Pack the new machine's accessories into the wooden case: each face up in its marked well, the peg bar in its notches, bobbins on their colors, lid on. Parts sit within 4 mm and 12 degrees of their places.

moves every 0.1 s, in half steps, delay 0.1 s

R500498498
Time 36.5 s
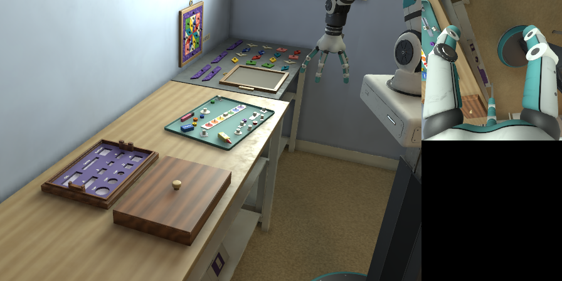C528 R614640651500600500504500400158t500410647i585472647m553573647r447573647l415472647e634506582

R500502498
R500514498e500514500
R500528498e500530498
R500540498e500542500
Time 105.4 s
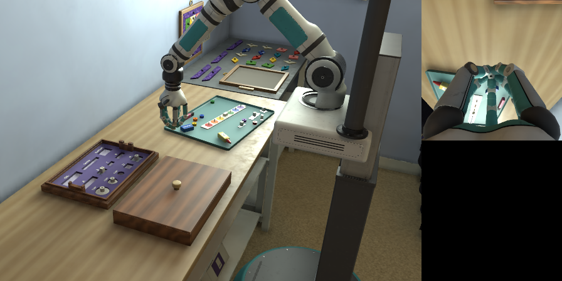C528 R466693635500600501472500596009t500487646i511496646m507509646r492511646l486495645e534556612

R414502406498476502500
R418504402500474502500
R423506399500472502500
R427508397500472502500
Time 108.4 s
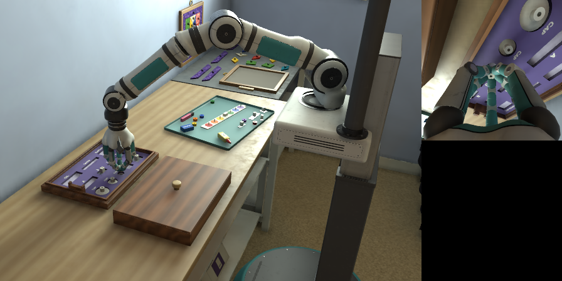C528 R428705576501600500423501564009t500487646i511497646m508509646r492511646l486495645e512585583

R502504500
R504506501
R504508501
R502508500
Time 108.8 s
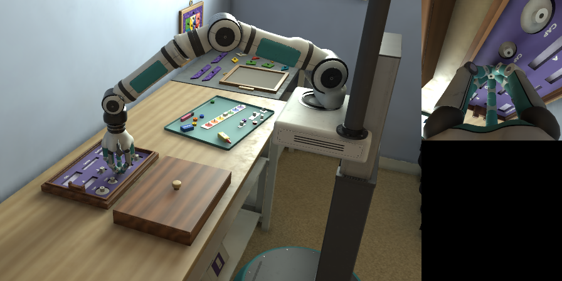C528 R428707576502600501423500564009t500487645i511497646m507509646r492511646l486495645e512587582

R502506502
Rt501511494i488506493r510487490
hold
hold
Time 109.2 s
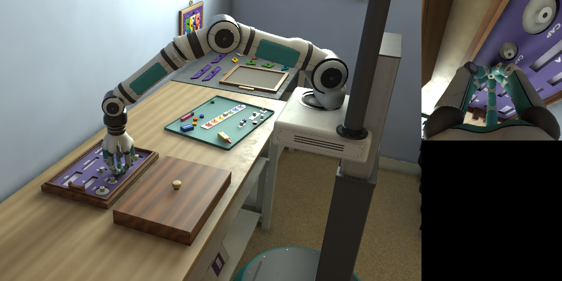C528 R428708576502600501423500564009t500487646i511497646m507509646r492511646l486495645e511588582

Rt501506497i494503496m496494496r505493495l504501498
Rt500500499i500500499m500499500r500499500l501500500
Rt500499500i501500500m500501500r500501500l499500500
Rr500501500
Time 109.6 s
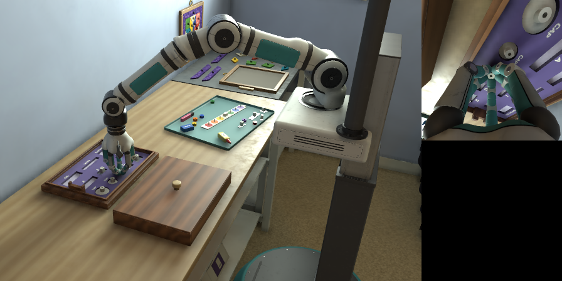C528 R428708576502600501423500564012t500486646i512496646m508510647r491512646l485495646e511588582

Rt500500499i500500499m500500499r500501499l499500499
Rt500499499i501500499m501501499r499501499
Rt500497500i503499500m502502500r498502500l497499500
Rt500497500m502503500r498502500
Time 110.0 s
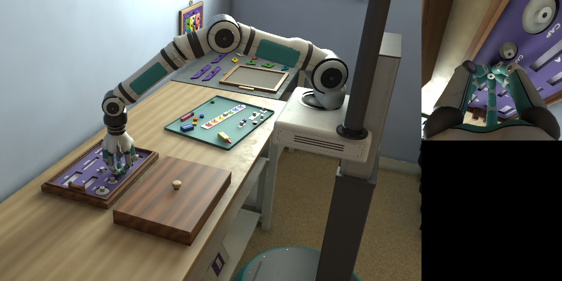C528 R428708576502600501423500564014t500485645i513496646m509511646r491513646l484495645e511588582

Ri504499500m502503500r499501500
Rt500498500i503499500m502503500r499501500l499499501
Rt500499501
Rt500499501i502500501r499501501l500500501
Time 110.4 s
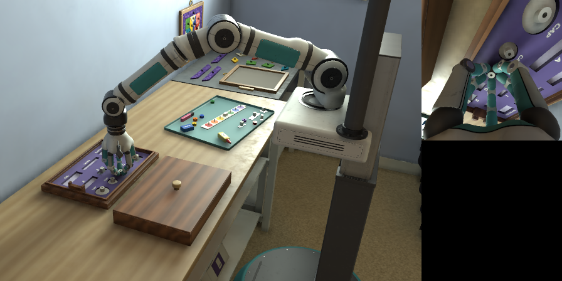C528 R428708576502600501423500564021t500482646i517494646m511515646r489515646l481494646e511588582

Ri501500501
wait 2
R502488500
R504476503
R515464512500496500500
